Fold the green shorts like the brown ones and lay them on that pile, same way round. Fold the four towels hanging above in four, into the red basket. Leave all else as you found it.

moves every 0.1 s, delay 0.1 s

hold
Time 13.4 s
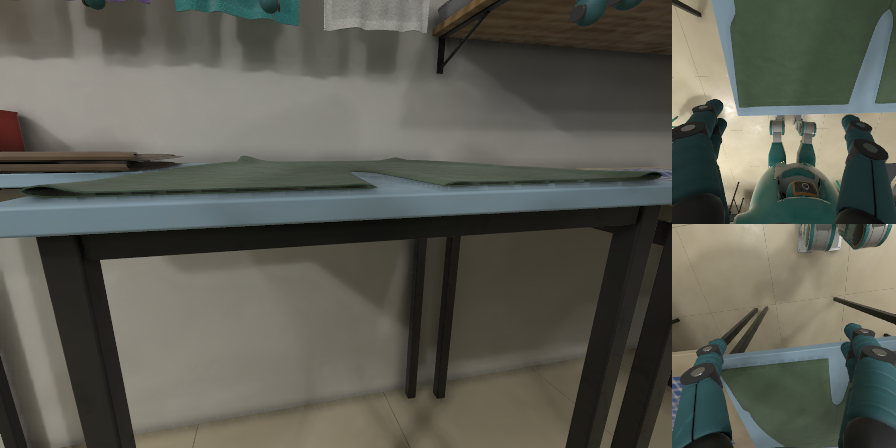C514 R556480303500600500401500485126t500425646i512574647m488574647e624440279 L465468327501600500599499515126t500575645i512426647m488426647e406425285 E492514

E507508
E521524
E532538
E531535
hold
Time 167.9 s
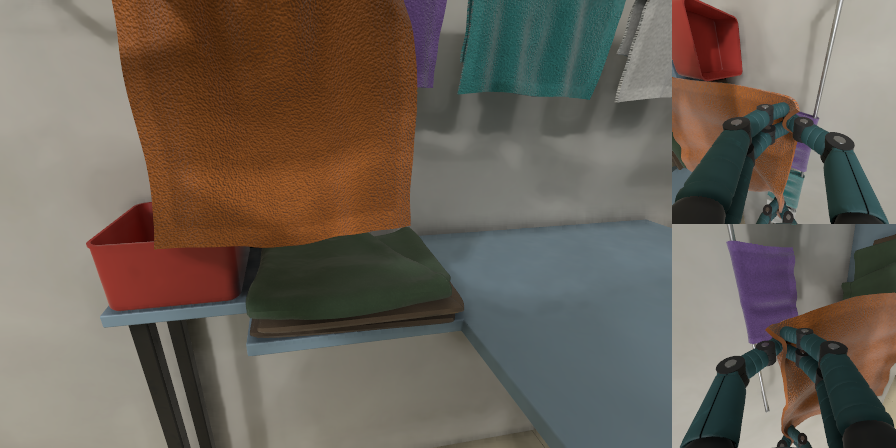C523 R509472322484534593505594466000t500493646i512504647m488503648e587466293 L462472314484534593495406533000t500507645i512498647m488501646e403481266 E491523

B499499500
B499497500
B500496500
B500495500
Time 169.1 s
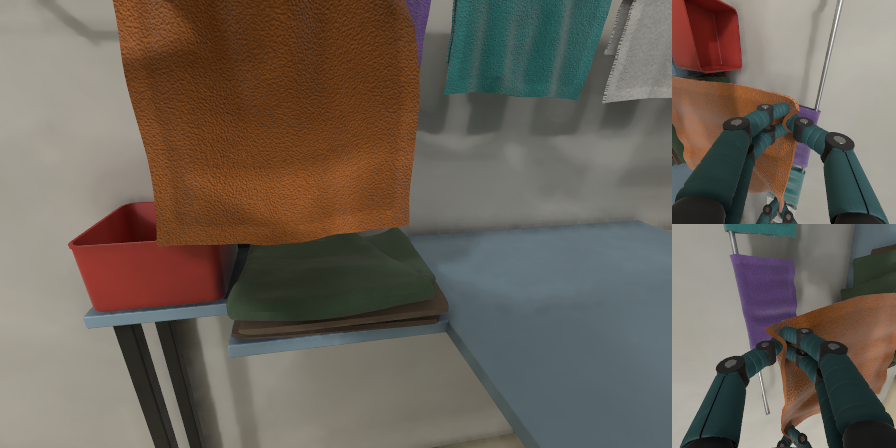C523 R509472322485534593505594466000t500493646i512504647m488503648e588466293 L462472314484534593494406533000t500507645i512498647m488501646e403481266 E492523

B499490500
B500490500
B500489500
B499489500
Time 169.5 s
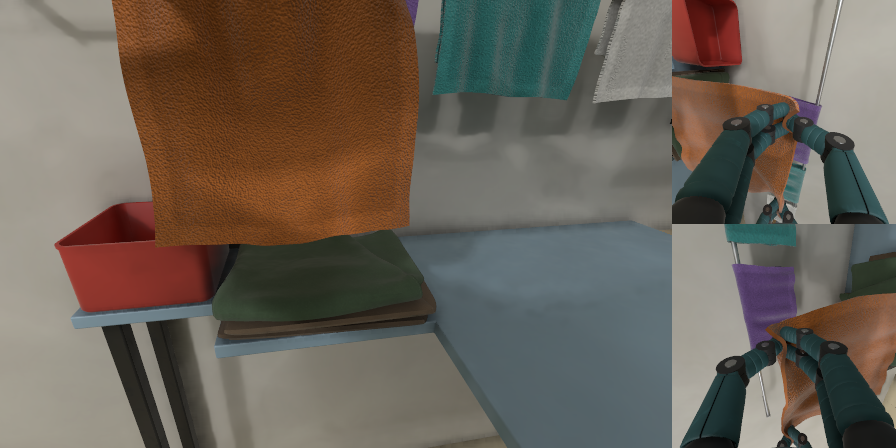C523 R509472322485534593505594466000t500493646i512504647m488503648e588466294 L462472314484534593495406533000t500507645i512498647m488501646e404481266 E492523

B499489500
B499490500
B500490500
B500490501
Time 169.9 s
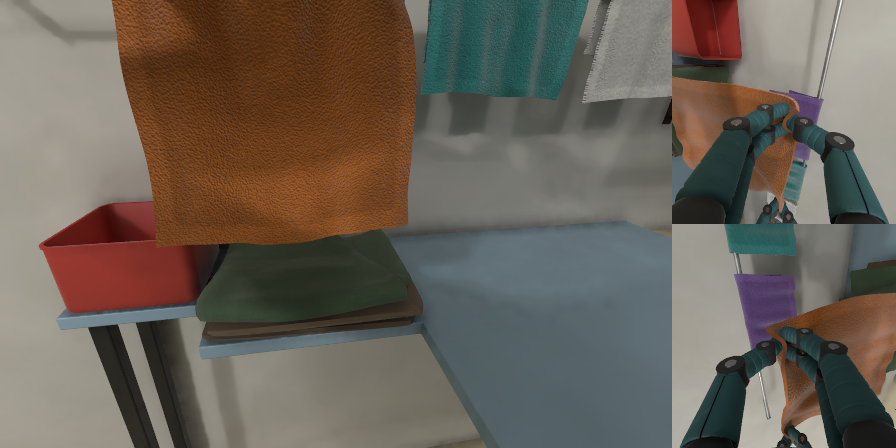C523 R509472322485534593505594466000t500493646i512504647m488503648e587466293 L462472314484534593495406533000t500507645i512498647m488501646e403481266 E492523

B500490501
B499490500
B499490500
B499491500
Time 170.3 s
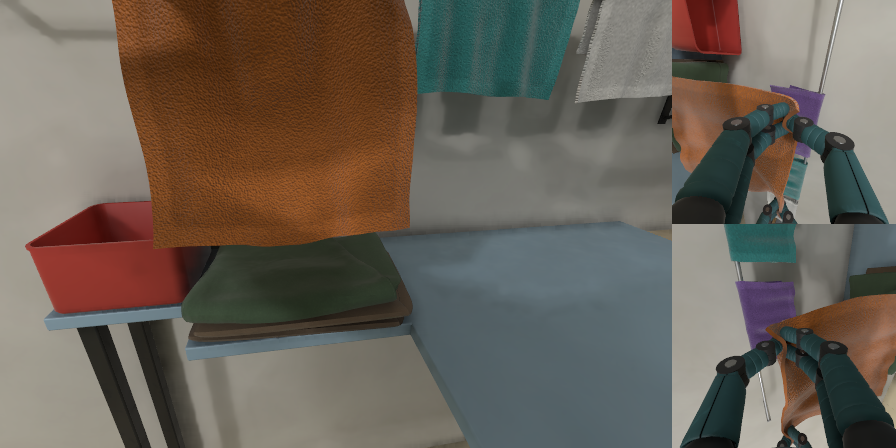C523 R509472322485534593505594466000t500493646i512504647m488503648e588466293 L462472314484534593495406533000t500507645i512498647m488501646e403481266 E492523

B500492500
B500493500
B500494500
B499494500
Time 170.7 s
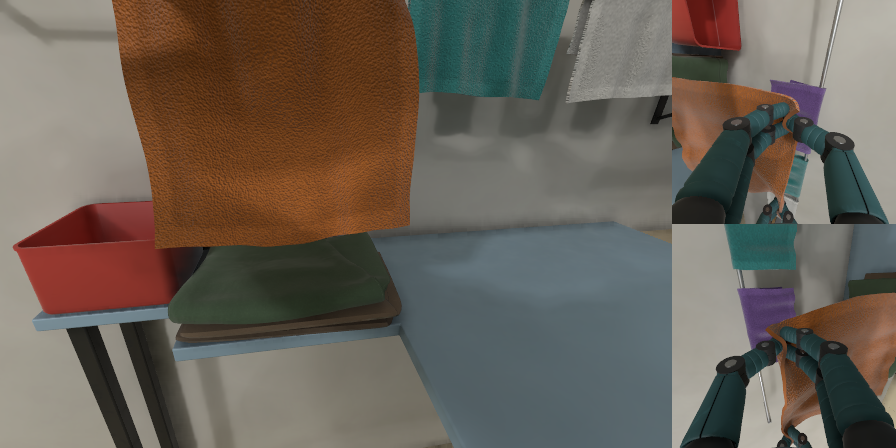C523 R509472322485534593505594466000t500493646i512504647m488503648e588466293 L462472314484534593495406533000t500507645i512498647m488501646e403481266 E492523

B499495500
B500495500
B500496500
hold
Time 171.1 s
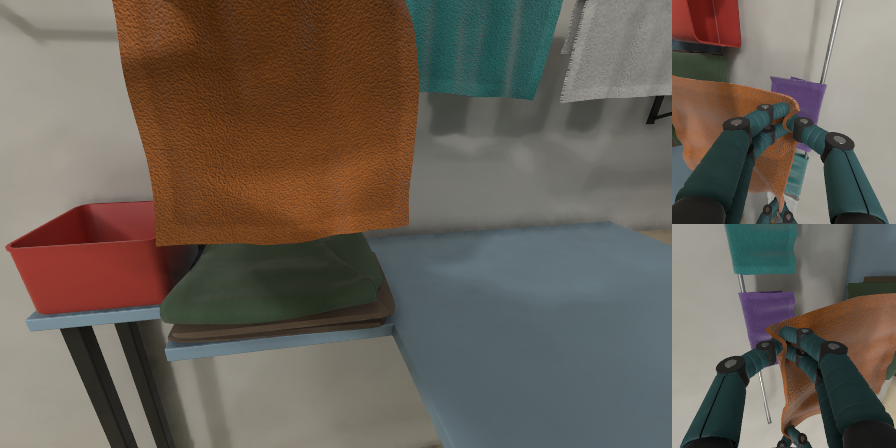C523 R509472322485534593505594466000t500493646i512504647m488503648e587466294 L462472314484534593495406533000t500507645i512498647m488501646e403481266 E492523

B500499500
hold
hold
hold
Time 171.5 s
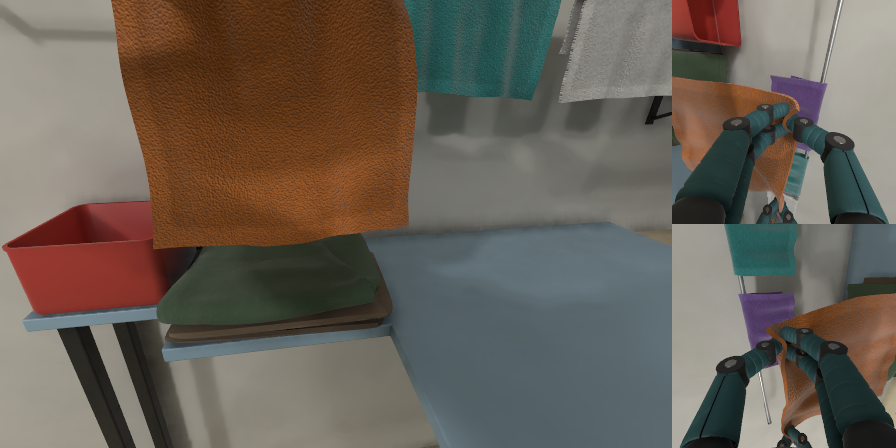C523 R509472322485534593505594466000t500493646i512504647m488503648e588466293 L462472314484534593494406533000t500507645i512498647m488501646e403481266 E492523

hold
hold
hold
hold
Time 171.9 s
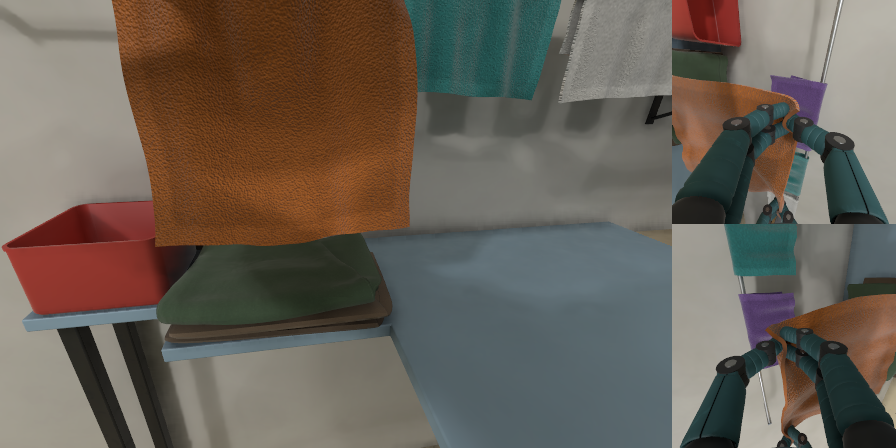C523 R509472322485534593505594466000t500493646i512504647m488503648e588466293 L462472314484534593495406533000t500507645i512498647m488501646e403481266 E492523

hold
hold
hold
hold
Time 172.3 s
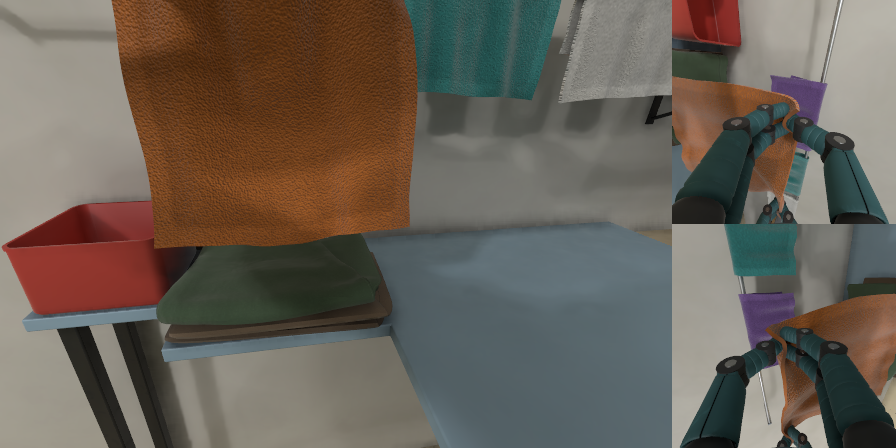C523 R509472322485534593505594466000t500493646i512504647m488503648e588466293 L462472314484534593495406533000t500507645i512498647m488501646e403481266 E492523

hold
hold
hold
hold
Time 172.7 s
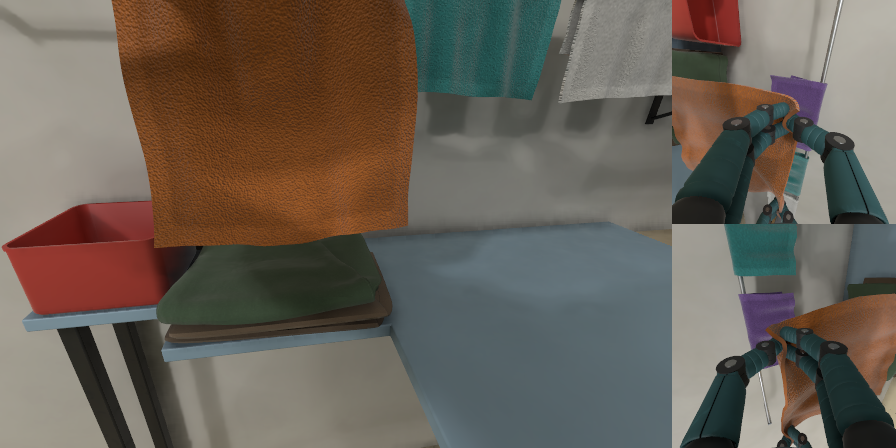C523 R509472322485534593505594466000t500493646i512504647m488503648e588466293 L462472314484534593495406533000t500507645i512498647m488501646e403481266 E492523

hold
hold
hold
B497499500
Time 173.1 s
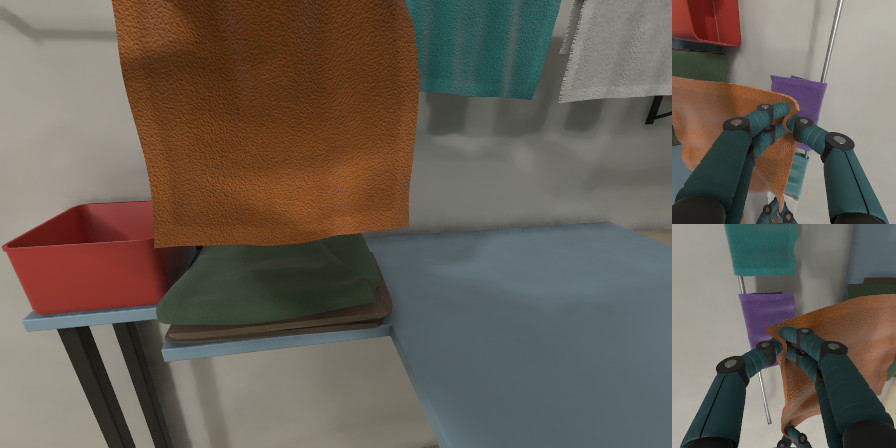C523 R509472322485534593505594466000t500493646i512504647m488503648e588466293 L462472314484534593495406533000t500507645i512498647m488501646e403481266 E492523

B486497500
B472494499
B465492499
B471493499
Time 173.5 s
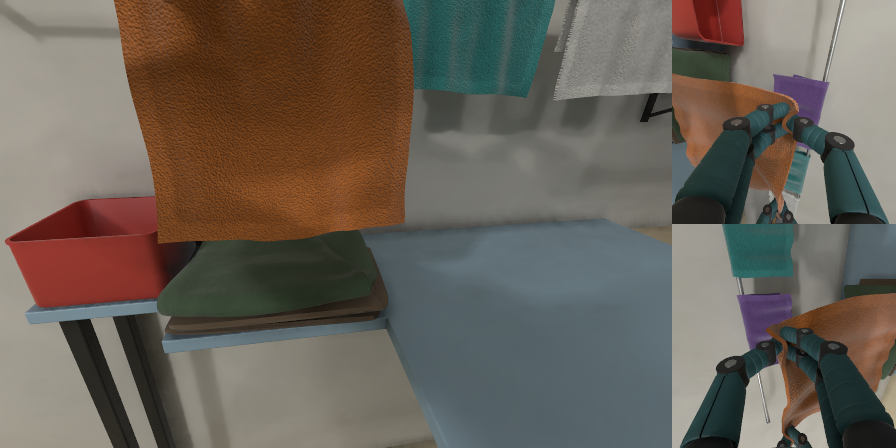C523 R509473322485535592505594466000t500493646i512504647m488503648e588466292 L462473314484534593494406534000t500507645i512498647m488501646e404481264 E492523

B485497500
B498498500
B503495500
B502491500
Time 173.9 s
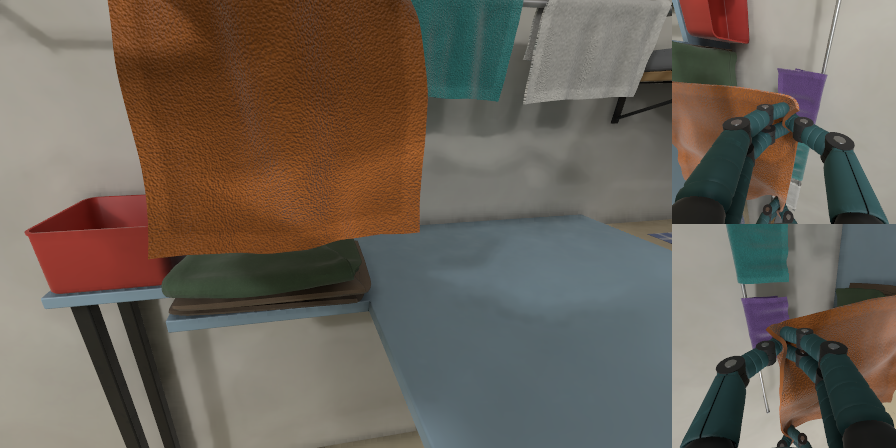C523 R509472322484534593505594466000t500493646i512504647m488503648e588466294 L462472314484534593495406533000t500507645i512498647m488501646e403481266 E491523

B500486500
B500482500
B500478500
B500475500
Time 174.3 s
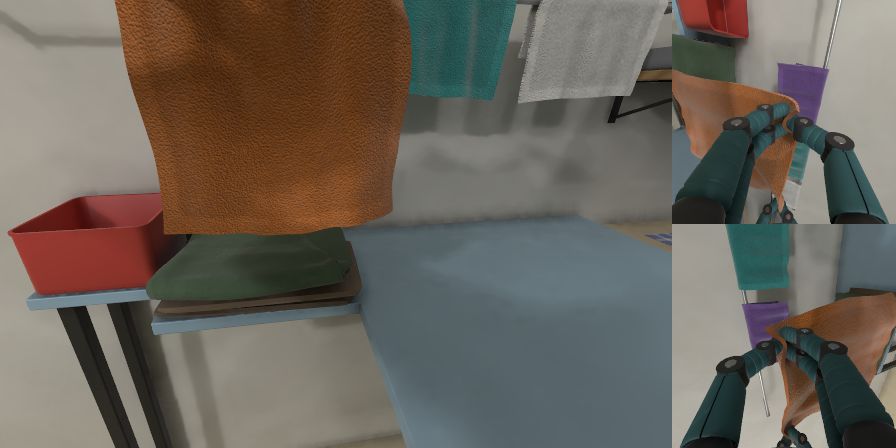C523 R509472322485534593505594466000t500493646i512504647m488503648e587466294 L462472314484533593495406533000t500507645i512498647m488501646e403481266 E492523

B500472500
B500469500
B500467500
B500465500
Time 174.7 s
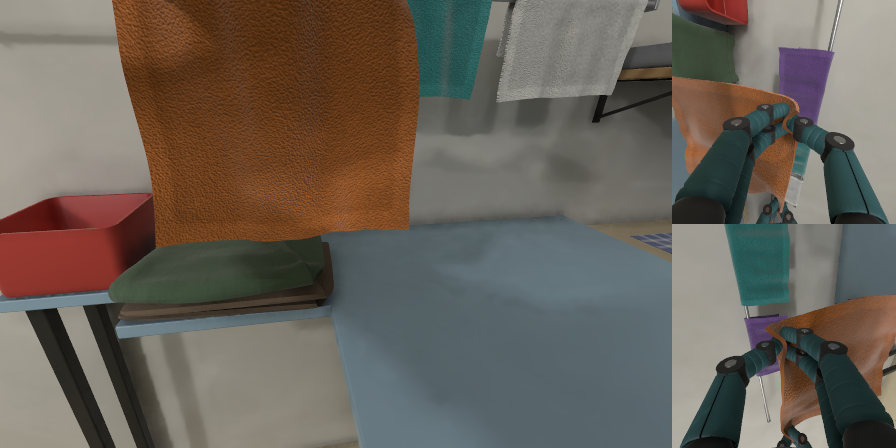C523 R509472322485534593505594466000t500493646i512504647m488503648e589466294 L462472314484534593495406533000t500507645i512498647m488501646e405481266 E492523

B501464500
B501462500
B500462500
B500462500
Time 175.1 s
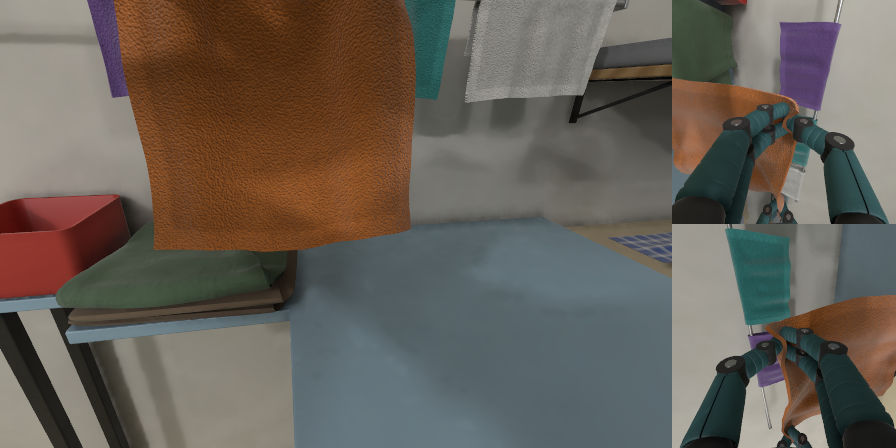C523 R509472322485534593505594466000t500493646i512504647m488503648e590466294 L462472314484534593494406533000t500507645i512498647m488501646e405481266 E492523

B500463500
B500464500
B501465500
B501467500
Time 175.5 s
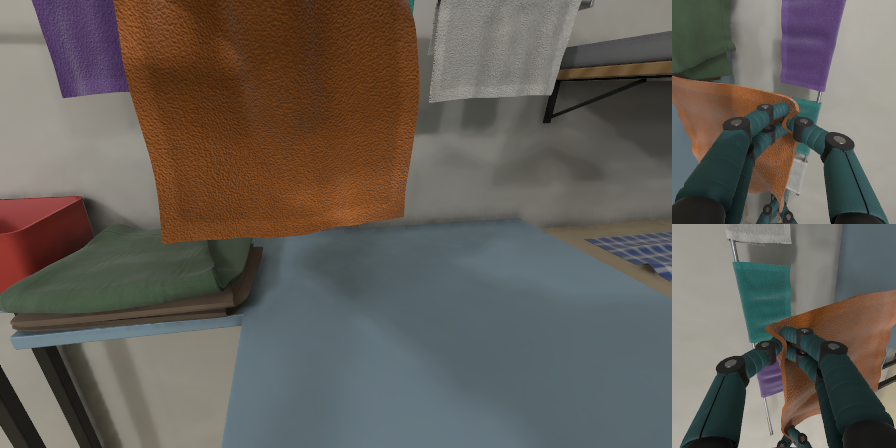C523 R509472322485534593505594466000t500493646i512504647m488503648e589466294 L462472314484534593494406533000t500507645i512498647m488501646e405481266 E492523

B500469500
B500471500
B500475500
B500478500
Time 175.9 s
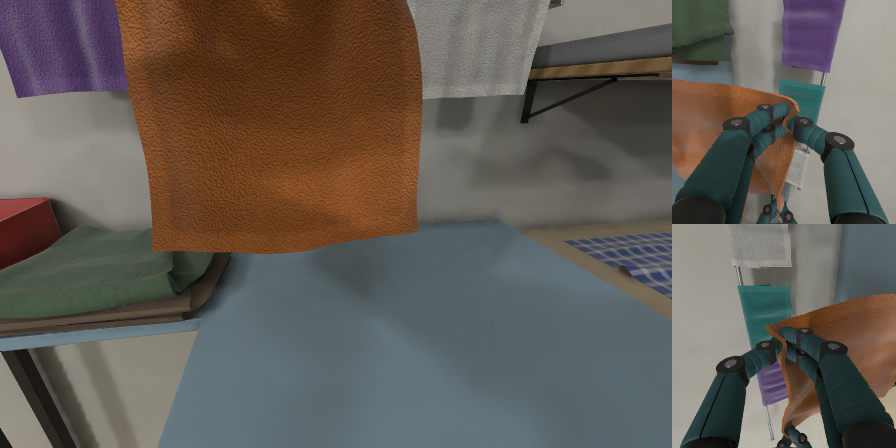C523 R509472322485534593505594466000t500493646i512504647m488503648e589466294 L462472314484534593495406533000t500507645i512498647m488501646e404481266 E492523

B500482500
B500485500
B500489500
B500494500
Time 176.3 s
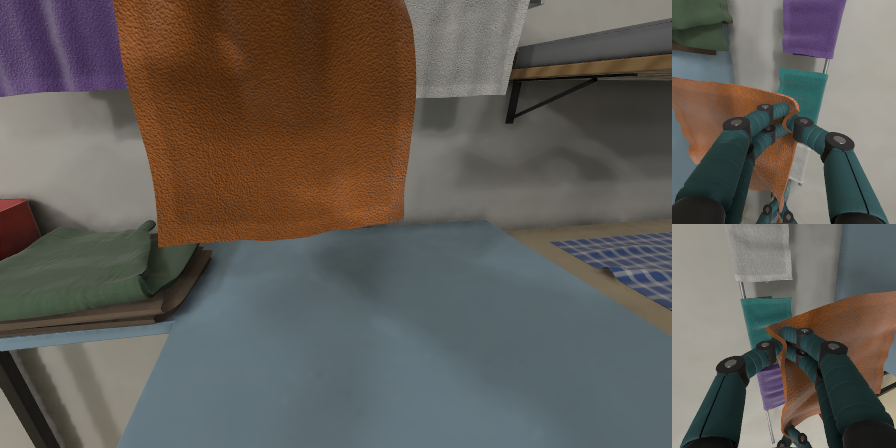C523 R509472322484534593505594466000t500493646i512504647m488503648e588466293 L462472314484534593495406533000t500507645i512498647m488501646e403481266 E492523

hold
hold
hold
hold
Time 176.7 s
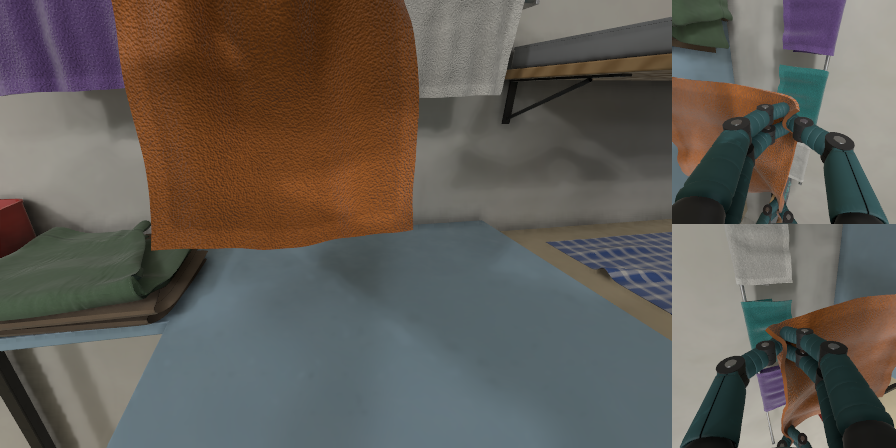C523 R509472322485534593505594466000t500493646i512504647m488503648e588466293 L462472314484534593494406533000t500507645i512498647m488501646e403481266 E492523

hold
hold
hold
hold
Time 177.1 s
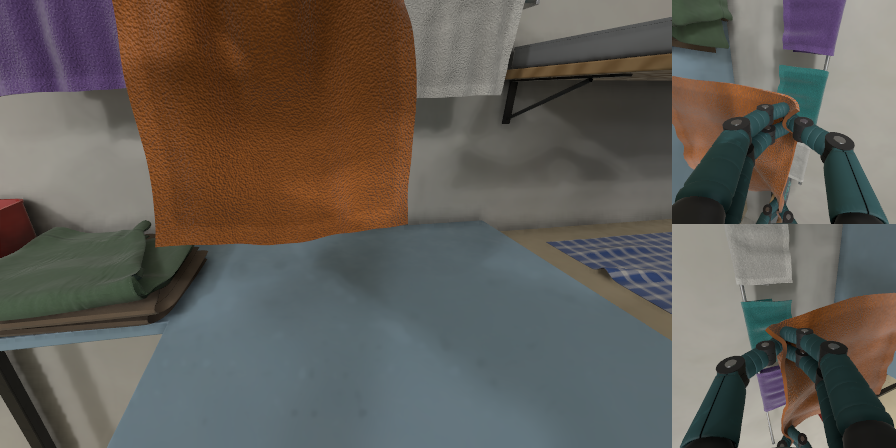C523 R509472322485534593505594466000t500493646i512504647m488503648e587466293 L462472314484534593495406533000t500507645i512498647m488501646e403481266 E492523

hold
hold
hold
hold
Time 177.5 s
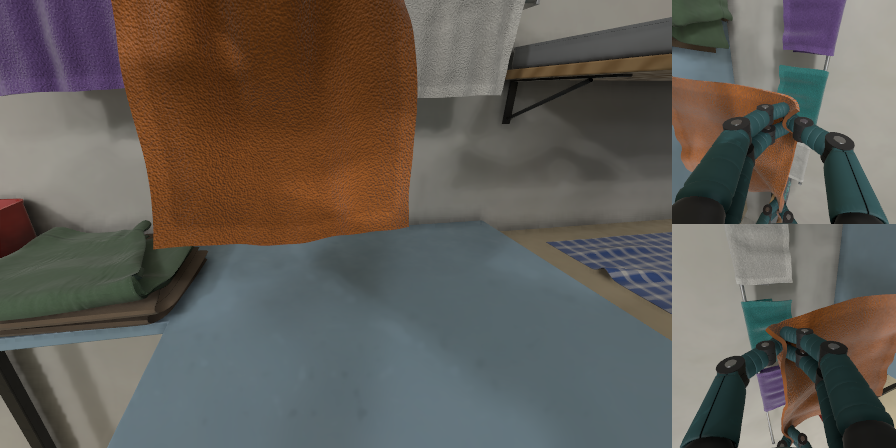C523 R509472322485534593505594466000t500493646i512504647m488503648e588466293 L462472314484534593495406533000t500507645i512498647m488501646e403481266 E492523

hold
hold
hold
hold
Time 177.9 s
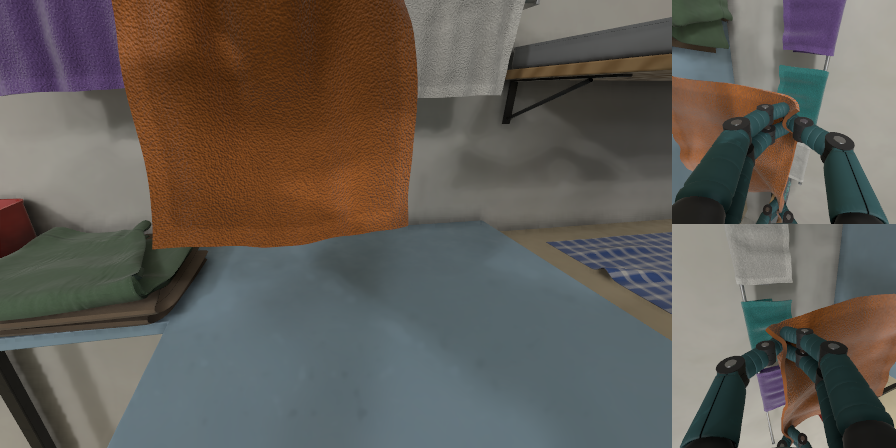C523 R509472322485534593505594466000t500493646i512504647m488503648e588466293 L462472314484534593495406533000t500507645i512498647m488501646e403481266 E492523

hold
hold
hold
hold
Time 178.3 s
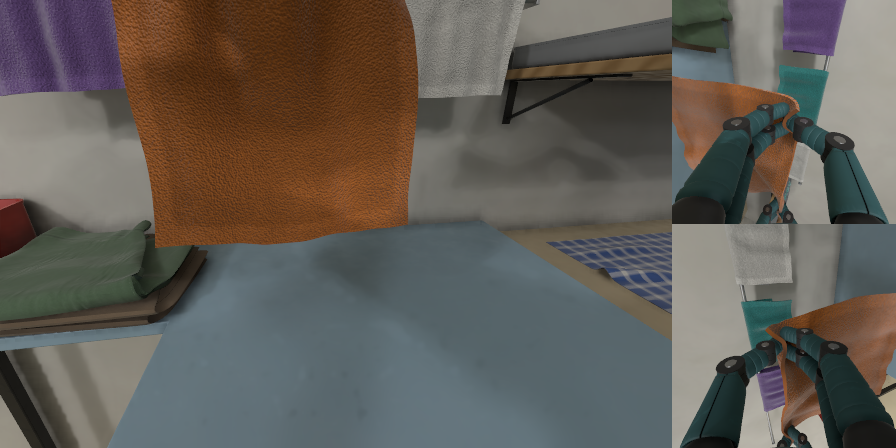C523 R509472322485534593505594466000t500493646i512504647m488503648e588466293 L462472314484534593495406533000t500507645i512498647m488501646e403481266 E492523

R500503502 L500503502
R500505503499500500500 L500505503499500500500
R500507504 L499507504
R499507504499500500500 L499507504
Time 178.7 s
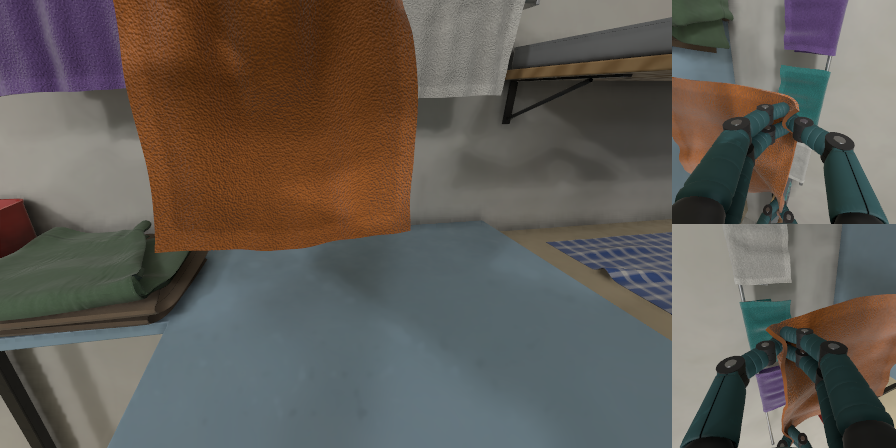C523 R509473323485535592505594466000t500493646i512504647m488503648e588467293 L462473315484534593494406534000t500507645i512498647m488501646e403482266 E492523

R499508504 L499507504499500500500
R499508504499500500500 L500507505
R499509505 L500509505499500500500
R499509505499500500500 L500510505498500499500
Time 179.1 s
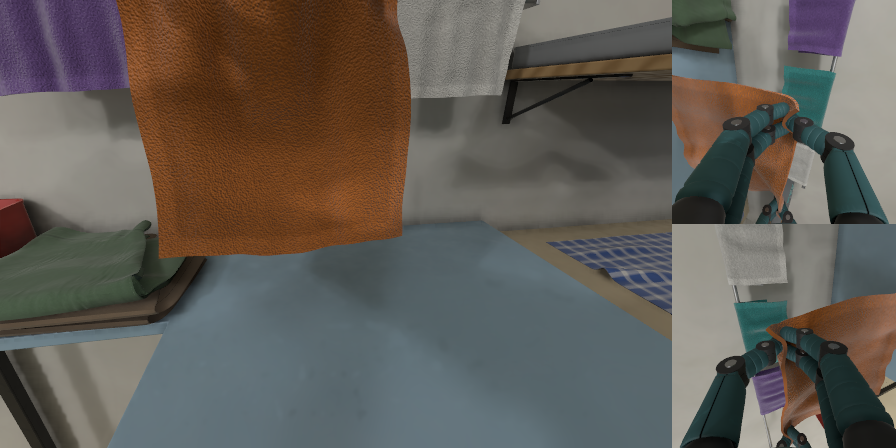C523 R509477325485536592505593464000t500493646i512504647m488503648e588469293 L462477317484535592494406535000t500507645i512498647m488501646e402484265 E492523

R499509505498500499500 L499510505
R499510505 L499509505499501500500
R499511505499500500500 L499510505499501500500
R499511505499500500500 L499511505499500500500
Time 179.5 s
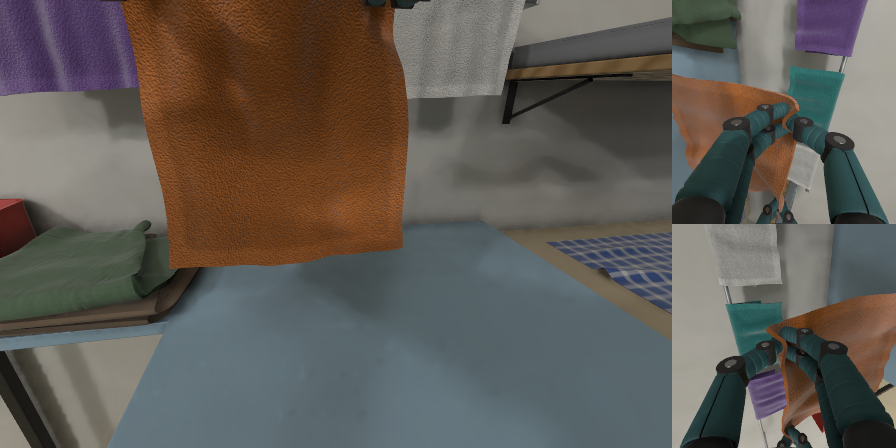C523 R508481327485538591506593463000t500493646i512504647m488503648e589471293 L462481319485537592494407537000t500507645i512498647m488501646e401486264 E492523

R500511505499500500500 L500511505498500500500
R500511505498500500500 L500512505
R499512505 L499512505498500500500
R499513505498499500500t500529481 L499512505
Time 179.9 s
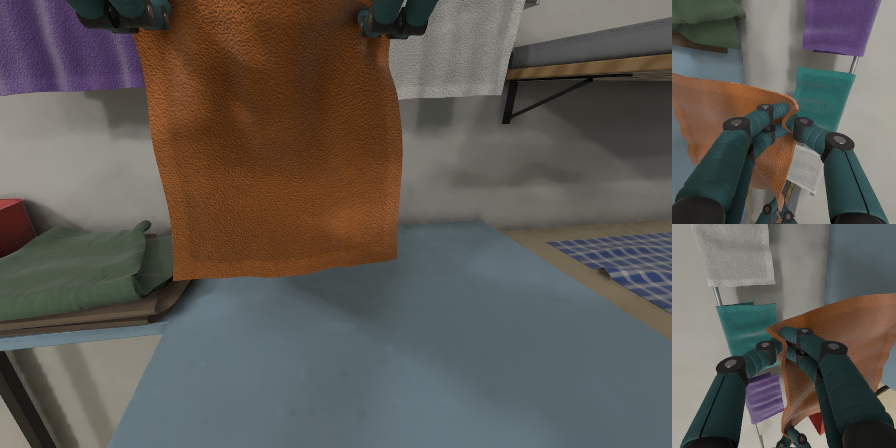C523 R508486329485540591506592461000t500493646i512504647m488503648e589474293 L461487321485540591494408539000t500507645i512498647m488501646e400489262 E492523

R499513505 L499513505498500499500
R500513505499500499500 L499513505
R499513505498500499500 L499514505498500500500
R499514505 L499514505498500500500
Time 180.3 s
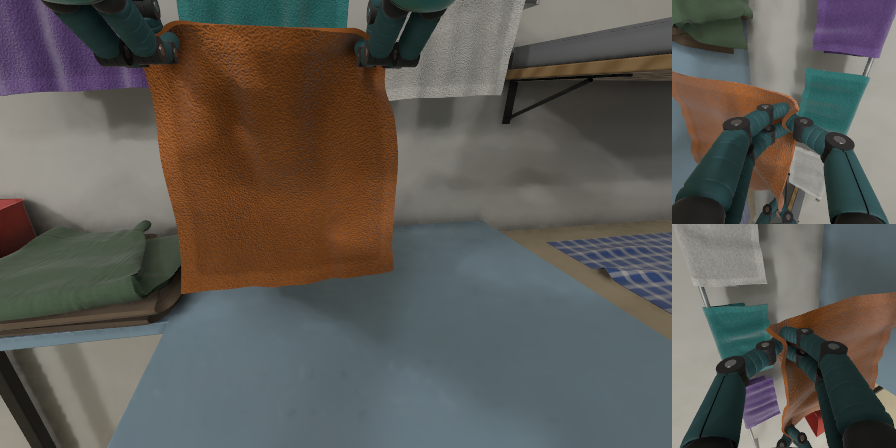C523 R508491331485541590507591459000t500494646i512504647m488503648e590476293 L461491323485542590493409541000t500507645i512498647m488501646e400491261 E492523

R499514505498500500500 L500514505
R500515505 L500515504498500499500
R500515504498500500500 L499516504
R500516503497500500500 L500515504498501500500
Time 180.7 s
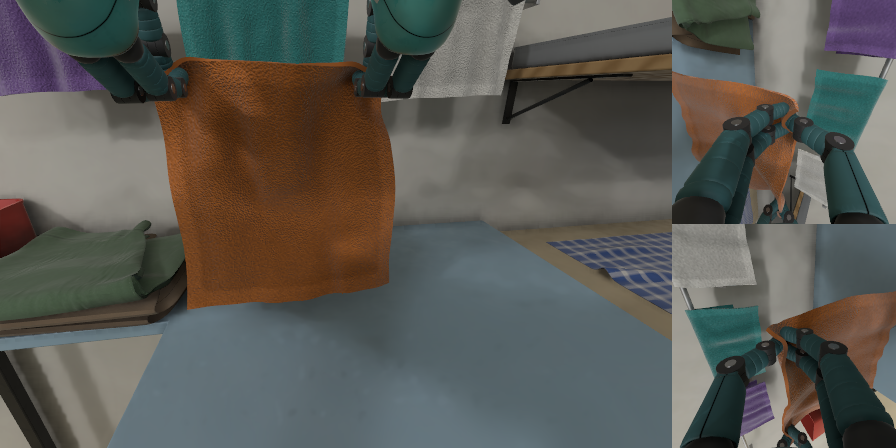C523 R507499334485544588507590456000t500494646i512504647m488503648e590480292 L460499326485545588492411544000t500507645i512498647m488501646e399495260 E492523

R499517503 L500516503497501500500
R499517504498500499500 L499517503497500500500
R500517504497500499500 L499517503498500499500
R500515504497500500500 L500515504498500499500
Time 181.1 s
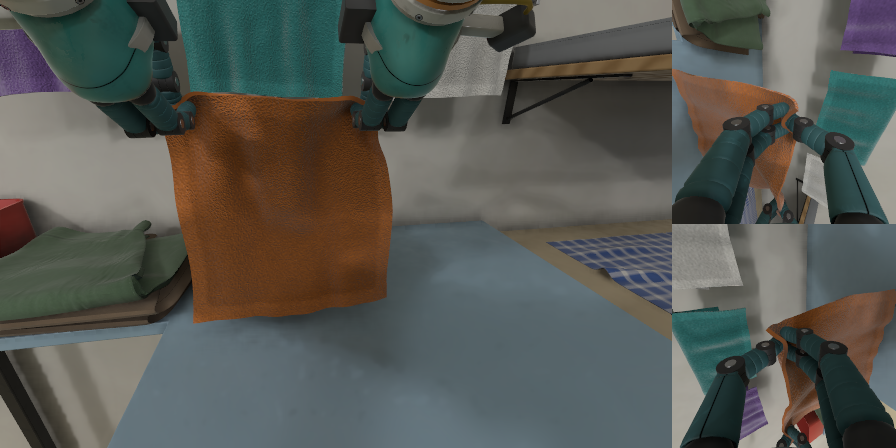C523 R507505335485547587508588454000t500494646i512504647m488503648e590483292 L460505327485547587493412547000t500507645i512498647m488501646e399497259 E492523

R499514505498500500500 L499515505497500500500e502509498
R499514506498500500500 L499514506
R499514508498500499500 L499514509498500500500
R498512511498500500500 L498512511498500499500
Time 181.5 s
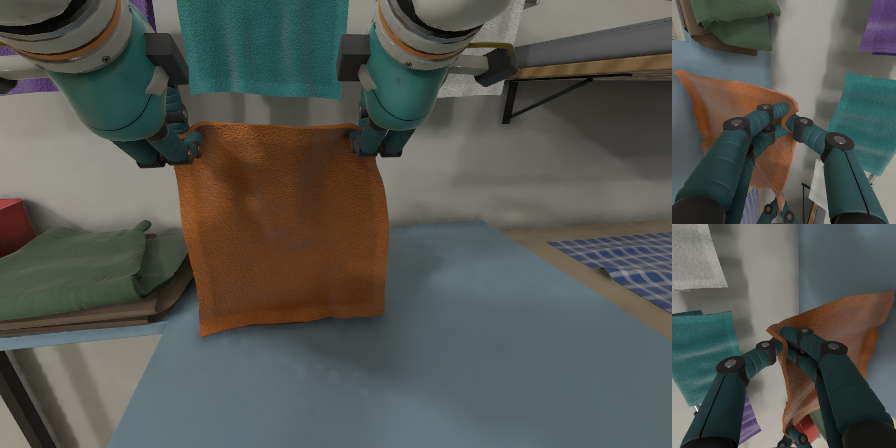C523 R507512337486550585508586450000t500494646i512504647m488503648e590486291 L460512329486550585492414550000t500507645i512498647m488501646e399500258 E492523

R498512513498500500500 L498512512498500499500
R498512513498500500500 L498512512498500500500
R498511512498500500500 L499512512
R499511512498500500500 L499512512498500500500
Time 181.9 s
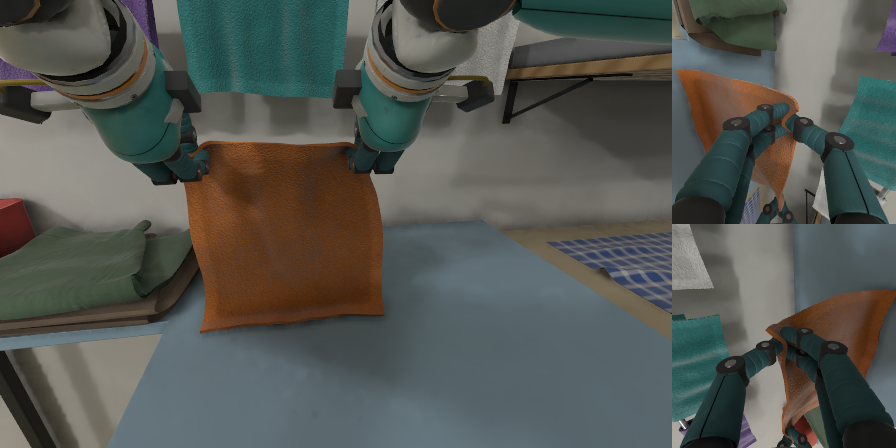C523 R506517342486553584508585448000t500494646i512504647m488503648e589487291 L459517334486553584491415552000t500507645i512498647m488501646e400501258 E492523

R498512512 L498511512
R498511512498500500500 L498510512498501499500
R499511512 L498511512
R498510512498500500500 L498510512499500500500
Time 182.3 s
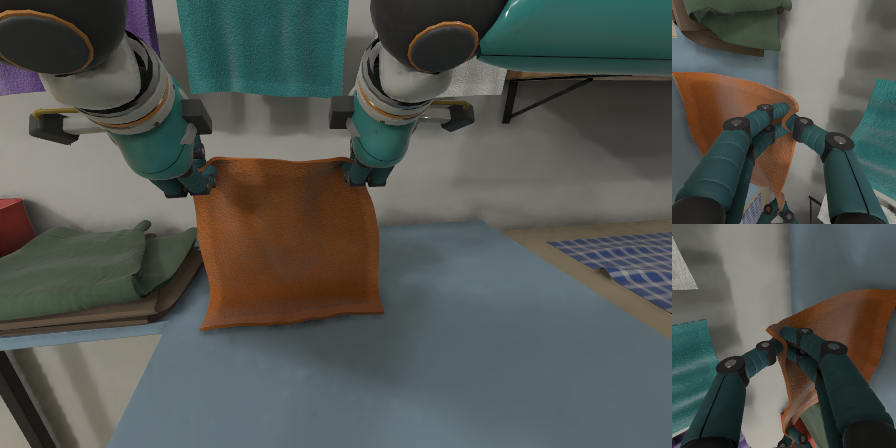C523 R505523348486555582509583446000t500494646i512504647m488503648e587489292 L458523340487555582491417555000t500507645i512498647m488501646e401503258 E492523

R498511512 L498511512498500500500
R498510512498499499500 L499510512
R499510511 L499510511498500500500
R499509511499500500500 L499510511
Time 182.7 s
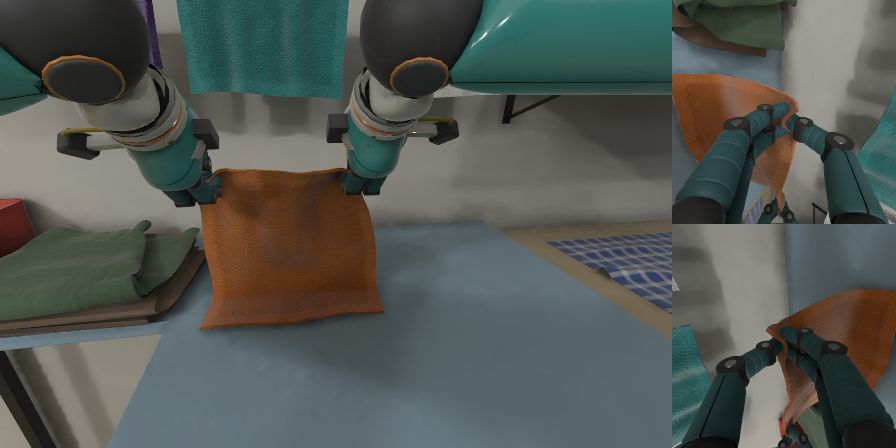C523 R504527353486557581510582444000t500494646i512504647m488503648e586490292 L457527345487557581491418556000t500507645i512498647m488501646e403503259 E492523

R499510511499500500500 L498510511499500500500
R498510511498500500500 L498510510499500500500
R498510510 L498510510498500500500
R499509510499500500500 L499509510
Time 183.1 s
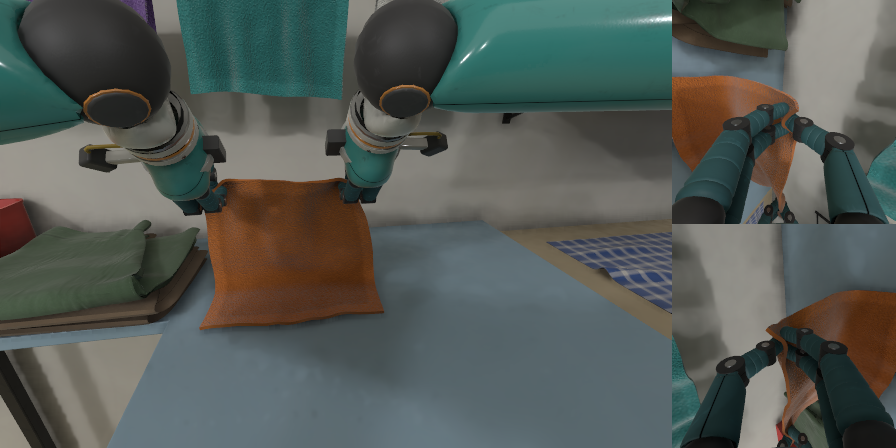C523 R503531357487559580510581442000t500494646i512504647m488503648e584492292 L456531350486559580491419558000t500507645i512498647m488501646e405504260 E492523

R499509509498500500500 L499509509499500499500
R498508509 L499509509499500499500
R498508509499500500500 L498509509498500500500
R499508509499500500500 L499508509
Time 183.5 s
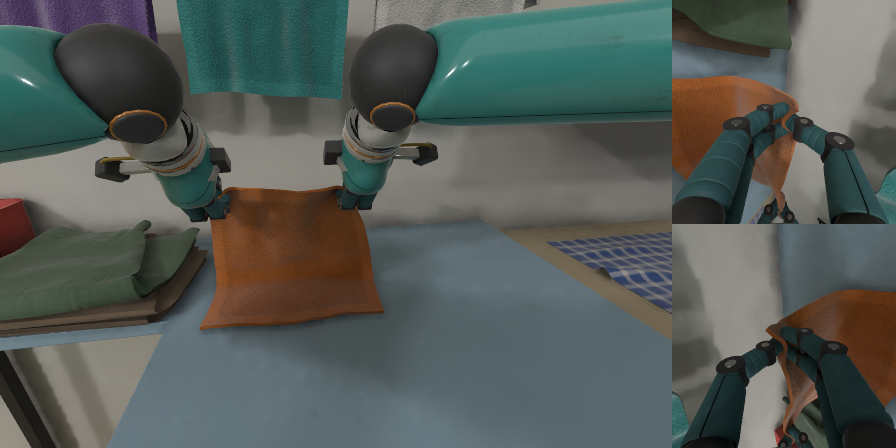C523 R502536362487560579510580440000t500494646i512504647m488503648e581493292 L456536354487561579490420560000t500507645i512498647m488501646e407505261 E492523

R499508508499500500500 L499508508499500500500
R499508508499500500500 L499508508499500500500
R499507508498500500500 L499507508499500500500
R499506508 L499506508499500499500
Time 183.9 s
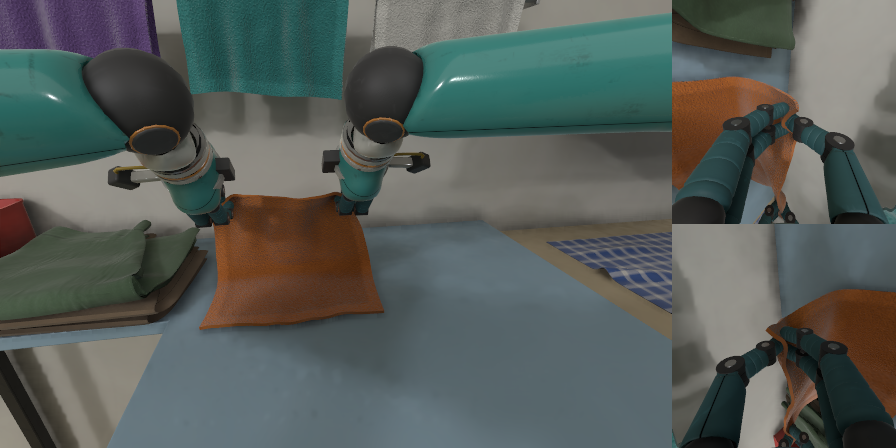C523 R502539365487562578510579439000t500494646i512504647m488503648e579494293 L455539358487562577490421561000t500507645i512498647m488501646e409505262 E492523

R499506508499500500500 L499506507
R499507507 L499506507499501500500
R499506506499500500500 L499506507498501500500
R499504506 L499505506
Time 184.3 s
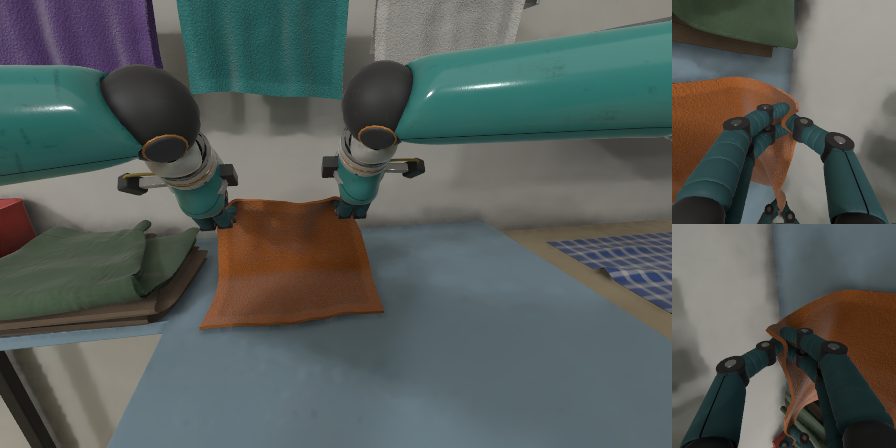C523 R501541369487563577510578438000t500494646i512504647m488503648e577495293 L455541361487563577490422562000t500507645i512498647m488501646e411505263 E492523

R500502504
R500501501 L500501501
L500500500
hold
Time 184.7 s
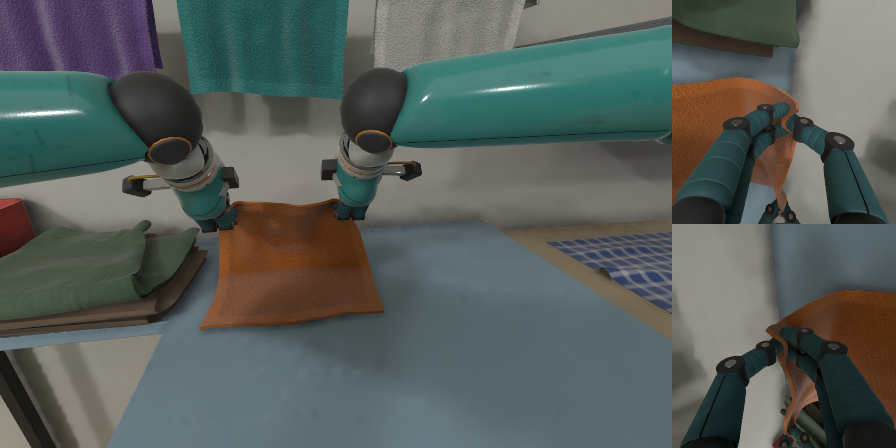C523 R501543371487563576510577437000t500494646i512504647m488503648e576495293 L454543363488564576490423563000t500507645i512498647m488501646e412505263 E492523

hold
R499502502499500499500 L499502502
R499503504 L499504504499500500500
R499503503499500500500
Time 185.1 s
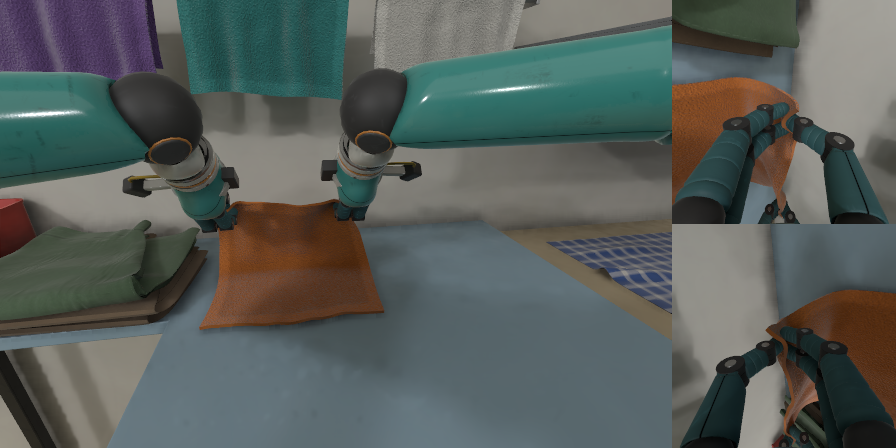C523 R501543371488564576511577437000t500494646i512504647m488503648e574495293 L454543363488564576490423563000t500507645i512498647m488501646e412505264 E492523

hold
L500500500
hold
hold
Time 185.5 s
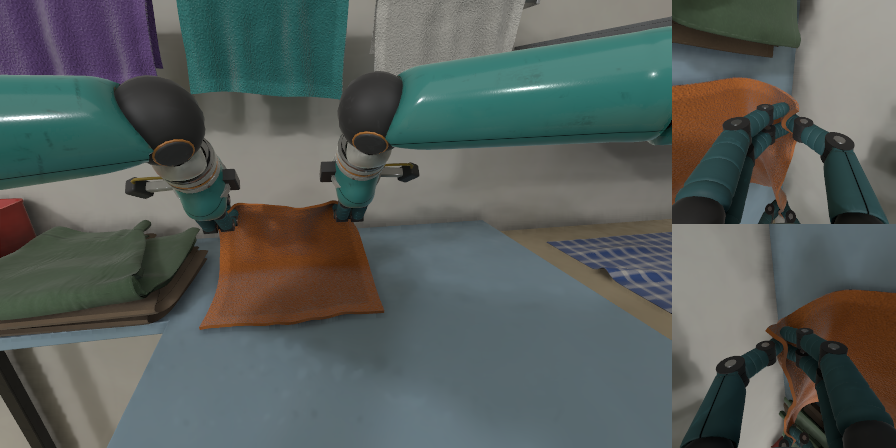C523 R501544372488564576510577437000t500494646i512504647m488503648e574495293 L454544364488564576490423564000t500507645i512498647m488501646e412505264 E492523

hold
hold
hold
R501500498 L501500498
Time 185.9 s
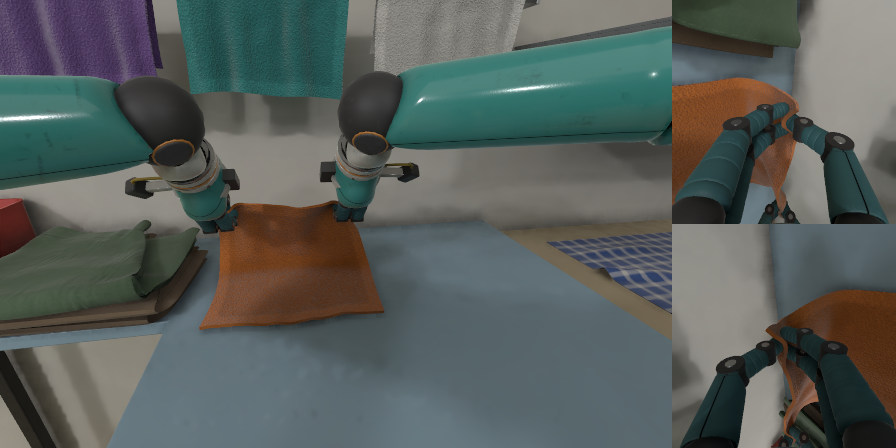C523 R501544372488564576510577437000t500494646i512504647m488503648e574495293 L454544364488564576490424564000t500507645i512498647m488501646e413505264 E492523

R502500495499500500500 L502500495499499500500
R502500493498500500500 L502500493498499500500
R502500492498500500500 L502501492498500500500
R502501492498499499500 L501501492498500500500
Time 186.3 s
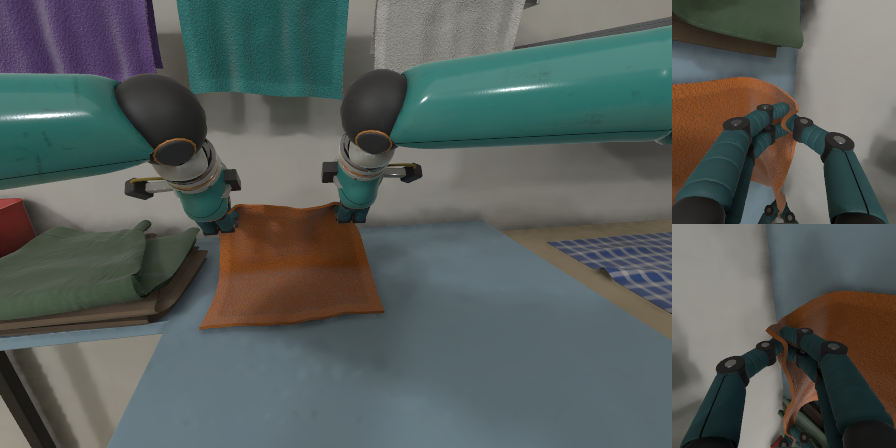C523 R502544369488566574510575435000t500494646i512504647m488503648e576495293 L455544361487566574489425565000t500507645i512498647m488501646e412505263 E492523

R503502491498499499500 L501502491498500500500
R503502491498500500500 L502502490498500500500
R502503490 L503503490498500500500
R501504489498500500500 L503504490498500499500
